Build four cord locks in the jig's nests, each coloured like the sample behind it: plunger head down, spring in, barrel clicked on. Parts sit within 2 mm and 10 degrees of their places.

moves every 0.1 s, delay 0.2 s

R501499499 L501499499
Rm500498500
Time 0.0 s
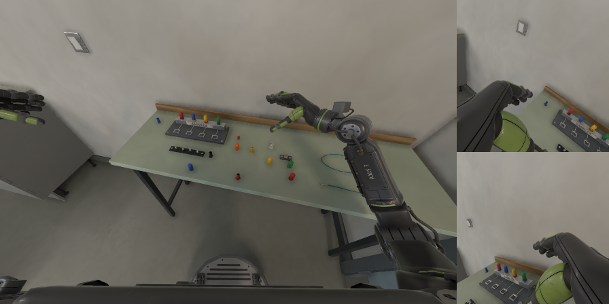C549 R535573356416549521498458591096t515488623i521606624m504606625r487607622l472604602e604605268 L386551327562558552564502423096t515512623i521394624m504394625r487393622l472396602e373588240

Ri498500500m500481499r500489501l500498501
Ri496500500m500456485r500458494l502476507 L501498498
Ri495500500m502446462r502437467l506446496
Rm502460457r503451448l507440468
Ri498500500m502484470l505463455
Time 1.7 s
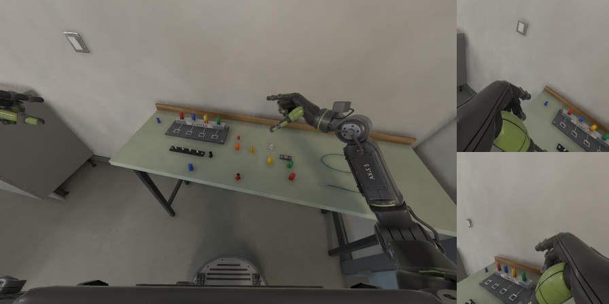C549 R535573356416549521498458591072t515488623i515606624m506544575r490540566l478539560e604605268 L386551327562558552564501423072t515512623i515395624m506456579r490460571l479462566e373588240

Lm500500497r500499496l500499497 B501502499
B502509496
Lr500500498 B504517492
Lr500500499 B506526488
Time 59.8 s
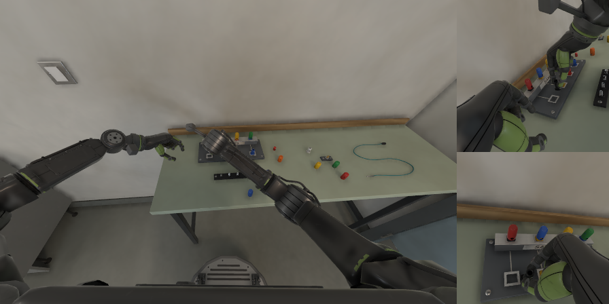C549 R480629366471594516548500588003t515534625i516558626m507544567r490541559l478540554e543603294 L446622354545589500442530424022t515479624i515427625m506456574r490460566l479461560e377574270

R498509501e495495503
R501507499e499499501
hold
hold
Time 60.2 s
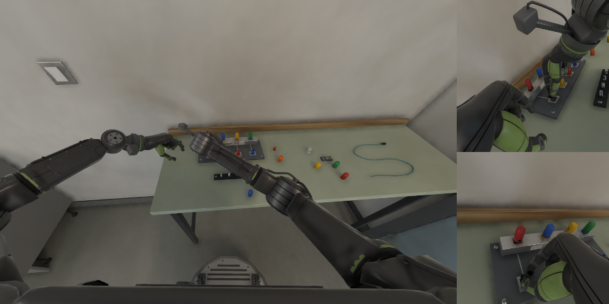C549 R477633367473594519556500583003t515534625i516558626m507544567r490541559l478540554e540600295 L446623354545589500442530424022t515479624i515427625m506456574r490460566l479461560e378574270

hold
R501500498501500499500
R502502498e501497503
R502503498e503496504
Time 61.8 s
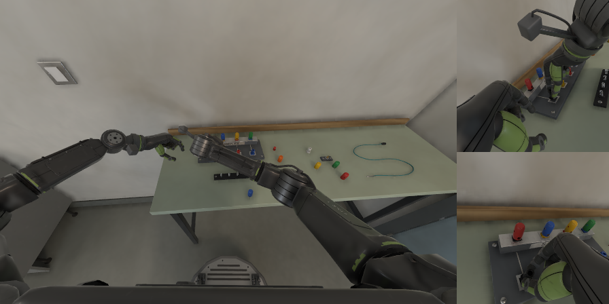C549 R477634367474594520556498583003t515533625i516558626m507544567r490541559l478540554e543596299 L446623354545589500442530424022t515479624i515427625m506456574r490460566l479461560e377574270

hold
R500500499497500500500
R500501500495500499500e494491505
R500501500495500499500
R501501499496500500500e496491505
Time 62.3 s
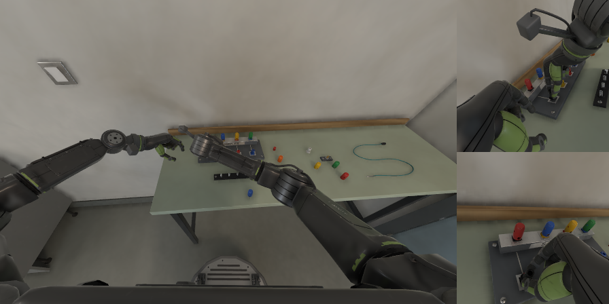C549 R477635367474595517556500583003t515533625i516558626m507544567r490541559l478540554e542594300 L446623354545589500442530424022t515479624i515427625m506456574r490460566l479461560e377574270

R501502499498500500500e498492504
R502503500e499494503
hold
hold
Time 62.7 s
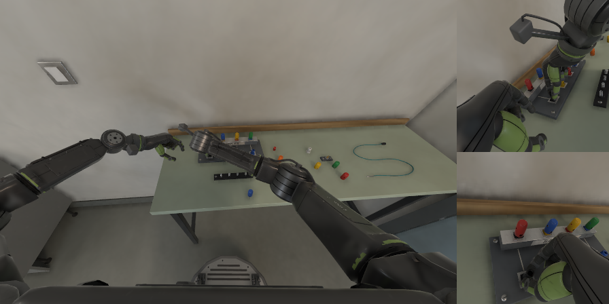C549 R477636367475596513556504583003t515533625i516558626m507544567r490541559l478540554e542591302 L446623354545589500442530424022t515479624i515427625m506456574r490460566l479461560e377574270

hold
hold
Rt501507498i500494498
Rt500502500i500498500
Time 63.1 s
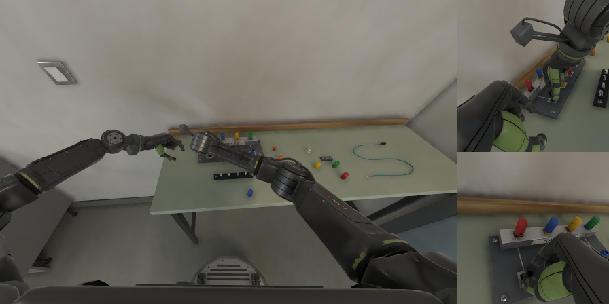C549 R477637367475596513556504583003t515533625i516558626m507544567r490541559l478540554e542591302 L446623354545589500442530424022t515479624i515427625m506456574r490460566l479461560e377574270

Rt500499500i500501500e499496503
Rt500497500i500503500
Rt500495499i500505499
Rt500495499i499506499m500500502r500500502l500500502
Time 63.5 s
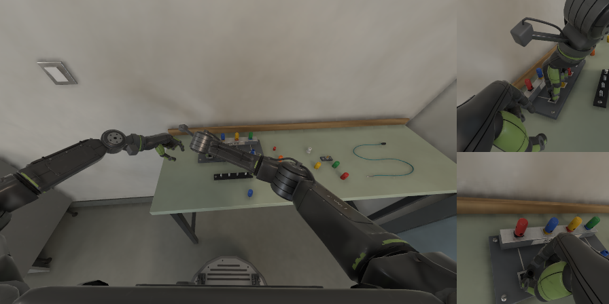C549 R477636367475596513556504583005t515532625i516559626m507544567r490541559l478540554e543590302 L446622354545589500443530424022t515479624i515427625m506456574r490460566l479461560e377574270

Rt500498500i499504500m500498504r500498503l500500503
Ri500501500m500498504r500498503
Rt500501500m500499503r500499503
Rt500501500i500499500m500500502l500500502
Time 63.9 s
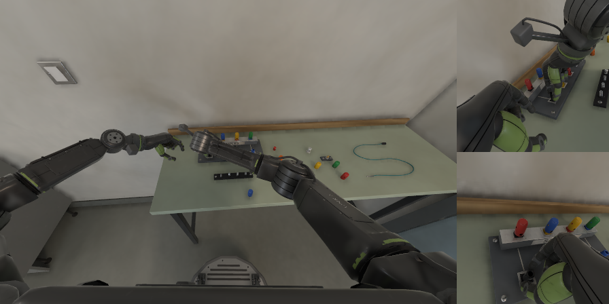C549 R477636367475596513556504583011t515528625i515565626m507542570r491540561l478540556e543590302 L446622354545589500442530424022t515479624i515427625m506456574r490460566l479461560e377574270

Rr500500502
Rm499501502r500501503l501499502
R501498499
R503491498e503492504
R507483496m500501501e510486508
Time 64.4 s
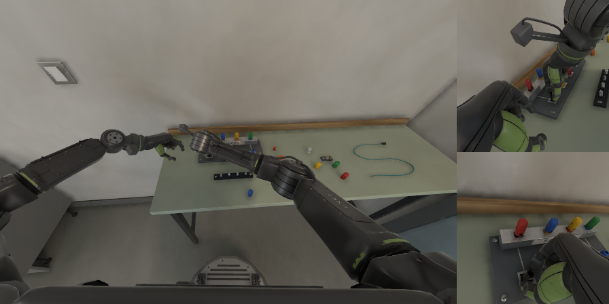C549 R477636367475596513556504583010t515529625i515565626m506542573r491540565l479540559e543590302 L446622354545589500442530424022t515479624i515427625m506456574r490460566l479461560e377574270

R516479491500497500500e524490507
R526480485501493500500e538497504
R537483480501489501500e553501499
R544488476501486501500e562502493
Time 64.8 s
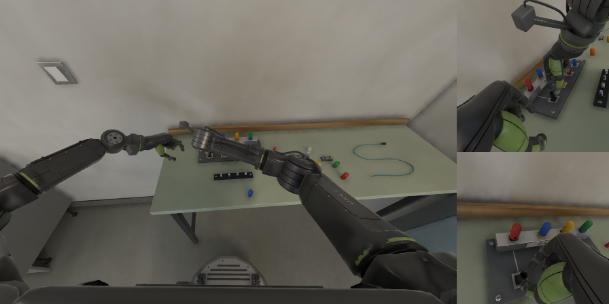C549 R481630364474596512553503585010t515529625i515564626m506543574r491540566l479539559e554587305 L446623354545589500443530424022t515479624i515427625m506456574r490460566l479461560e378574270

R547493473501484501500e566502487
R548497473501482501500e566499481
R548500473501483501500
R547501474501484501500
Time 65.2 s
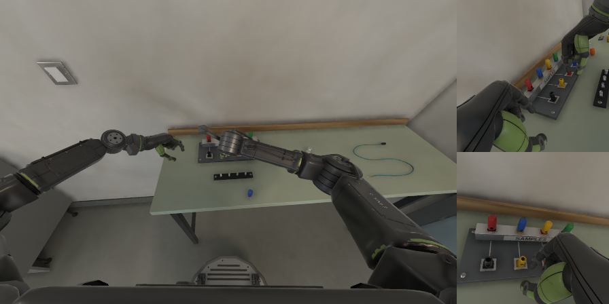C549 R499625354471595509534502594010t515529625i515564626m506543574r491540566l479539559e581587300 L446622354545589500442530424022t515479624i515427625m506456574r490460566l479461560e377574270

R541504476501485501500
R534505480501488501500
R519509488500493501500
R506511495
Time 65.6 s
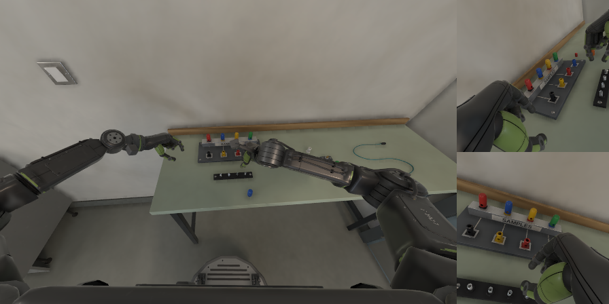C549 R518627343468595504511500599010t515529625i515564626m506543574r491540566l479539559e604585286 L445622354545589501442530424022t515479624i515427625m506456574r490460566l479461560e377574270

R500508499
hold
R500499499
hold
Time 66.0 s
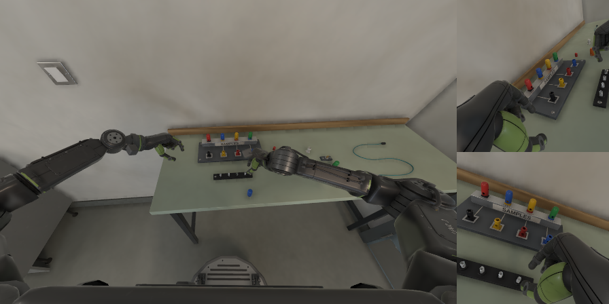C549 R521630341468595502507500600010t515529625i515564626m506543574r491540566l479539559e606586284 L445623354545589500442530424022t515479624i515427625m506456574r490460566l479461560e377574270

hold
hold
R499504499e498499502
R498510499
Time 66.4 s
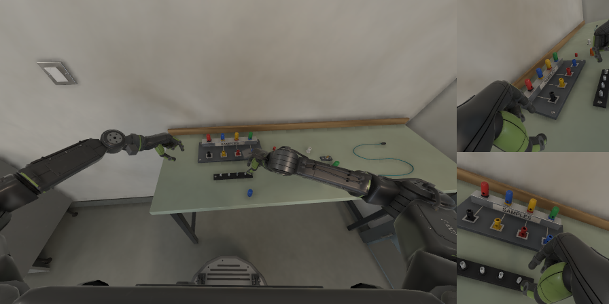C549 R521630341468595502507500600010t515529625i515564626m506543574r491540566l479539559e605586284 L445622354545589500442530424022t515479624i515427625m506456574r490460566l479461560e377574270

R497513499501500499500
R496515499
R496513499
R498509499
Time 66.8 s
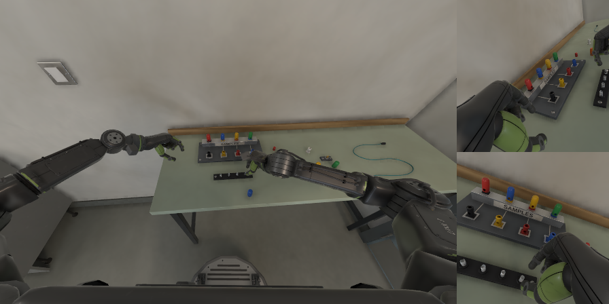C549 R519635341469595503507499600010t515529625i515564626m506543574r491540566l479539559e604588284 L445623354545589500442530424022t515479624i515427625m506456574r490460566l479461560e377574270

hold
R500500499
R500499499
hold
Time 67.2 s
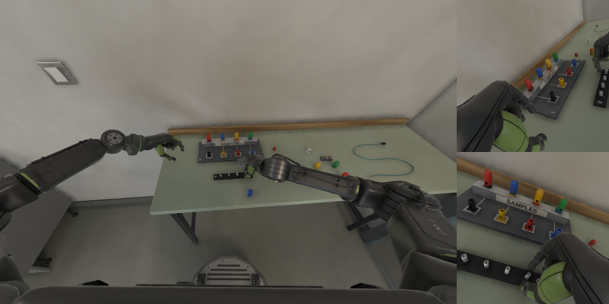C549 R518639341469595503507499600010t515529625i515564626m506543574r491540566l479539559e603590284 L445623354545589500442530424022t515479624i515427625m506456574r490460566l479461560e377574270

Rt500506500i500494500
hold
Rt500506500i501494500
Rt500506500i501494500
Rt500506500i501494500
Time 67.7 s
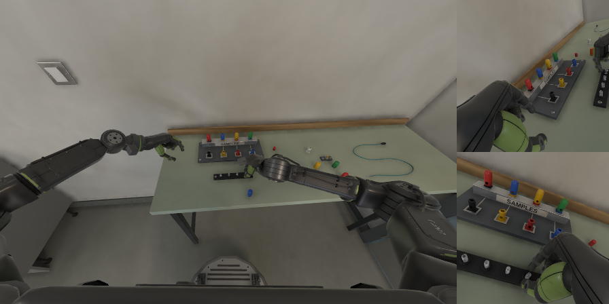C549 R518639341469595503507499600003t515534625i516559626m506543574r491540566l479539559e603590284 L445623354545589500442530424022t515479624i515427625m506456574r490460566l479461560e377574270

Rt500506499i501493499
Rt500505498r499500499
Rt501507497i501493497m500500497r500500497l500500498
Rr500500497
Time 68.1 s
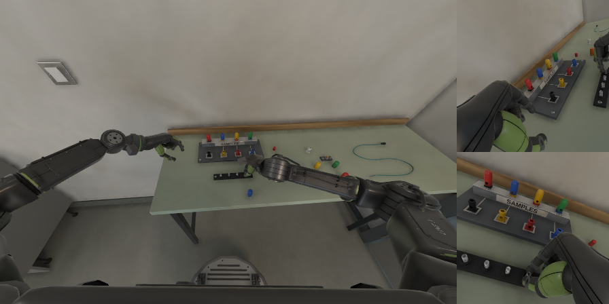C549 R518639341469595503507499600000t515537625i516556627m506543574r491540566l479539559e603590284 L445623354545589500442530424022t515479624i515427625m506456574r490460566l479461560e377574270

Rm500500497r500500497l500500497
Ri501494498m500500497r500500497
hold
Rm500500497r500501498l500501498
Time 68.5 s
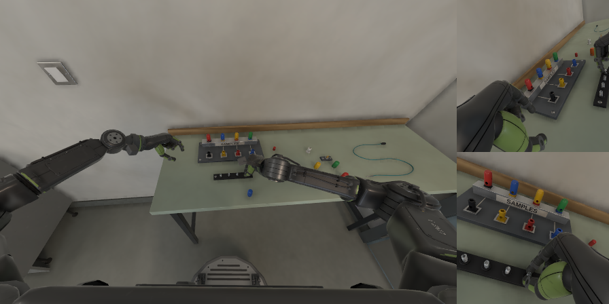C549 R518639341469595503507499600000t515537624i516555626m506544571r490540563l479540556e603590284 L445623354545589500442530424022t515479624i515427625m506456574r490460566l479461560e377574270

R501498499
R501492499
R501485501m500500499r499501498l500500499
R503477508500498500500
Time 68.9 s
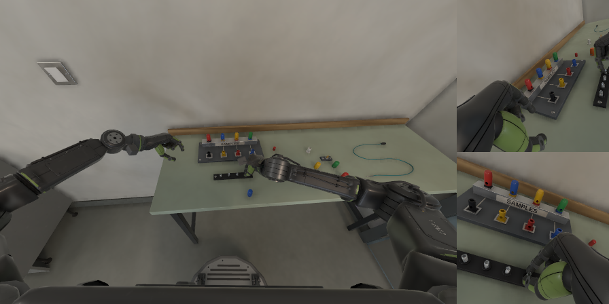C549 R518638341469595503507499600000t515537624i516555626m506544567r490541560l478541554e603590284 L445623354545589500442530424022t515479624i515427625m506456574r490460566l479461560e377574270

R507471518500496500500
R510472529500495500500e503477511
R513477537500493500500
R515487541500493500500
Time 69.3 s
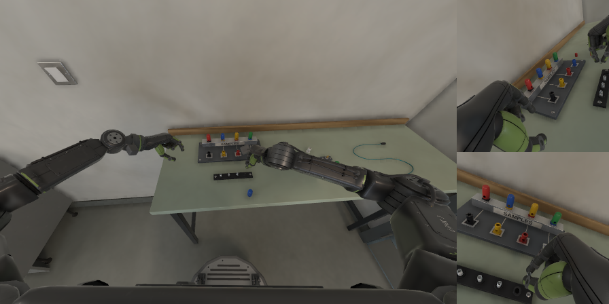C549 R520627349469595502502499600000t515537624i516555626m506544567r490542559l478540553e604583288 L445623354545589500442530424022t515479624i515427625m506456574r490460566l479461560e377574270

R516495543500493500500
R514503537500494500500
R512507530501496500500
R507510516501498500500
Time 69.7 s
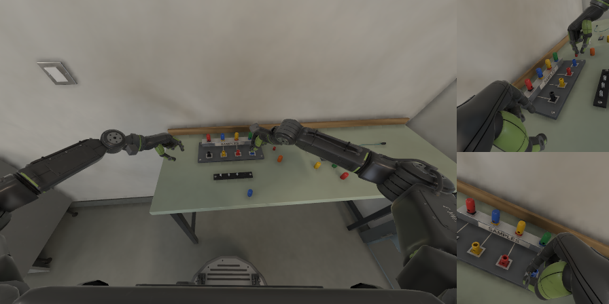C549 R526625367469595497492500600000t515537624i516556626m506544567r490542559l478540553e601578292 L445622354545589500442530424022t515479624i515427625m506456574r490460566l479461560e377574270

R503510504
hold
R500501498
R500499499
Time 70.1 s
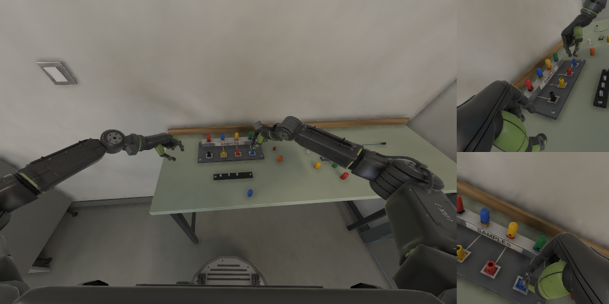C549 R528629371469595497490500600000t515537624i516556626m506544567r490542559l478540553e600579293 L445622354545589500442530424022t515479624i515427625m506456574r490460566l479461560e377574270

hold
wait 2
R502502497
R502505497
R502506497
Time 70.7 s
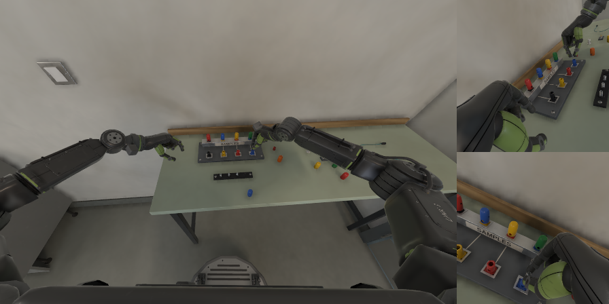C549 R528629371469595498490499600000t515537624i516556626m506544567r490542559l478540553e600579293 L445622354545589500442530424022t515479624i515427625m506456574r490460566l479461560e377574270

R501506498
hold
hold
hold
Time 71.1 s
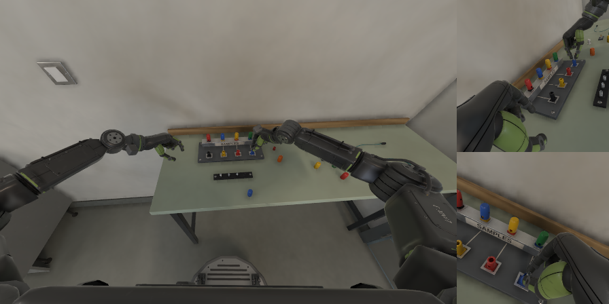C549 R529632371469595498490499600000t515537624i516556626m506544567r490542559l478540553e600581292 L445622354545589500442530424022t515479624i515427625m506456574r490460566l479461560e377574270

Rt500503499i500497499
R501499499t500501500i500499500
Rt500498500i500502500
Rt500496500i500504500
Rt500492499i499509499m500500502r500500502l500500501
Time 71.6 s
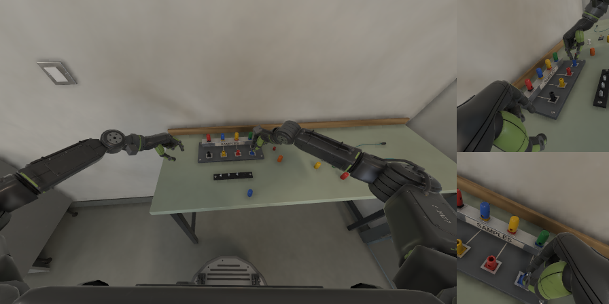C549 R529632371469595498490499600000t515536625i516556626m506544567r490542559l478540553e600581292 L445622354545589500442530424022t515479624i515427625m506456574r490460566l479461560e377574270

Rr500500503l500500503
Rt500496500i499505500m500500502r500500504
R500499499m500500502
Rm500500502r500500502l500500502
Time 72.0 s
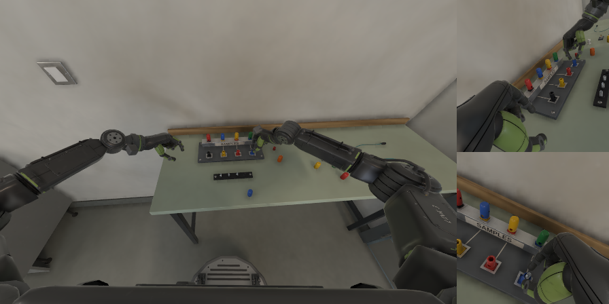C549 R529632371469595498490499600010t515529624i515564625m506544569r490541561l478540555e600581292 L445622354545589500442530424022t515479624i515427625m506456574r490460566l479461560e377574270

Rt500501500i500499500m500500502r500500502
Rm500500502l501500501
Rm500500502l501500501
R502496499m500500502r500499501
R503490499m500500502l500499501
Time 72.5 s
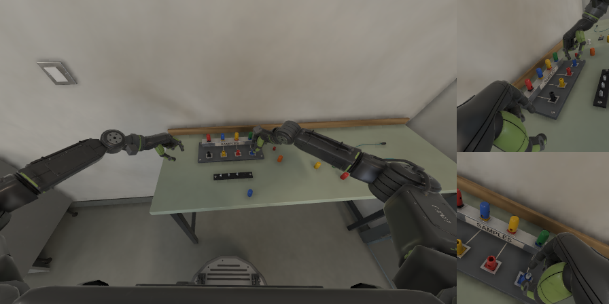C549 R529632371469595498490499600010t515529624i515565626m506543572r490541564l478540558e600581292 L445622354545589500442530424022t515479624i515427625m506456574r490460566l479461560e377574270

R501485492m500500502r500499501e505491500
R494483480500501501500
R487487470500502501500l501499501
R481493463500503500500
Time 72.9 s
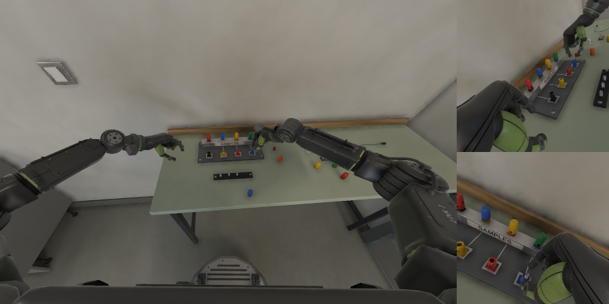C549 R528627367468595498491499600010t515529624i515564626m506543574r490540566l478539559e602578291 L445623354545589500442530424022t515479624i515427625m506456574r490460566l479461560e377574269

R477498459500504500500l501500500
R476501458499504501500
R477504462499503501500
R481507468500502500500e493510501
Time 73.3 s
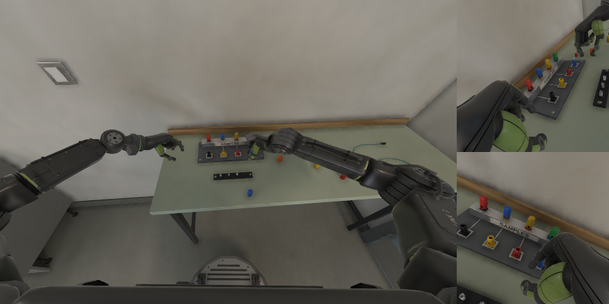C549 R519626350468595500496499600010t515529624i515564626m506543574r490540566l479539560e603582289 L445623354545589500442530424022t515479624i515427625m506456574r490460566l479461560e377574270

R486510478500502500500
R492510489
R496508496
hold
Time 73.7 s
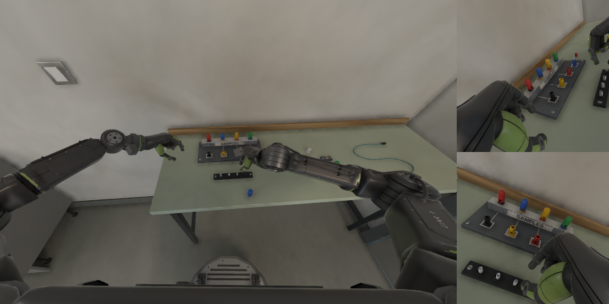C549 R512629341468595500500499600010t515529624i515564626m506543574r490540566l479539559e601586289 L445622354545589500442530424022t515479624i515427625m506456574r490460566l479461560e377574270

hold
hold
hold
R500504499
R499510499
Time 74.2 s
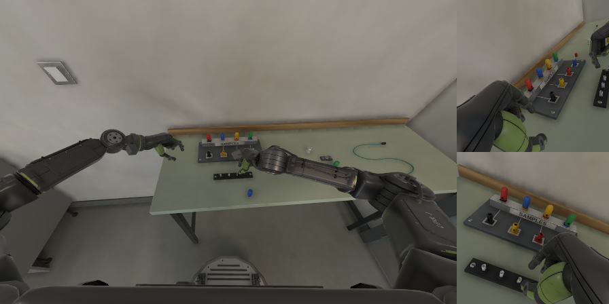C549 R512630341468595500499500600010t515529624i515564626m506543574r490540566l479539559e600587289 L445622354545589500442530424022t515479624i515427625m506456574r490460566l479461560e377574270

R497514498
R497515498
R497512498
R498508499
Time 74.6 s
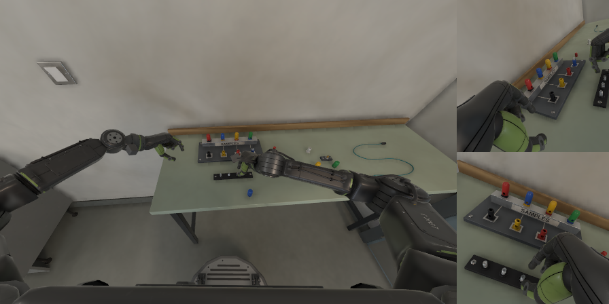C549 R510636341467595500499500600010t515529624i515564626m506543574r490540566l479539559e599590288 L445622354545589500442530424022t515479624i515427625m506456574r490460566l479461560e377574270

R499504499
hold
hold
hold
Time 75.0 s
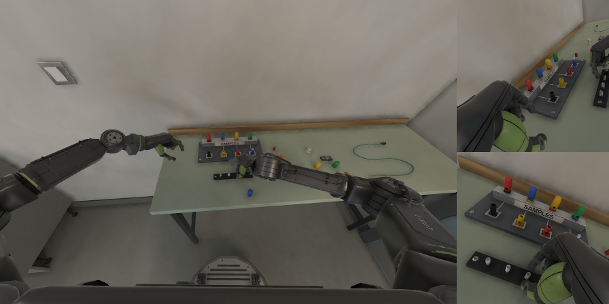C549 R509639341467595500499500600010t515529624i515564626m506543574r490540566l479539559e598591288 L445622354545589500442530424022t515479624i515427625m506456574r490460566l479461560e377574270

Rt500505500i500494500
hold
Ri501494500
Rt500504500i501494500
Rt500504500i501494500
Rt500504500i501494499
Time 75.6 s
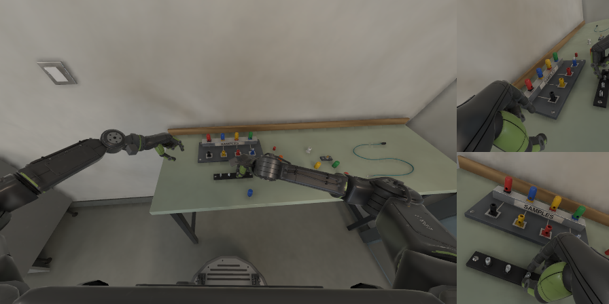C549 R509639341467595500499500600002t515534624i516558626m506543574r490540566l479539559e598591288 L445622354545589500442530424022t515479624i515427625m506456574r490460566l479461560e377574270

Rt500502499i500496498
Rt501506498i501493498m500500498r500500498l500500498
Ri501494498m500500497r500500497
Rm500500497l501500497
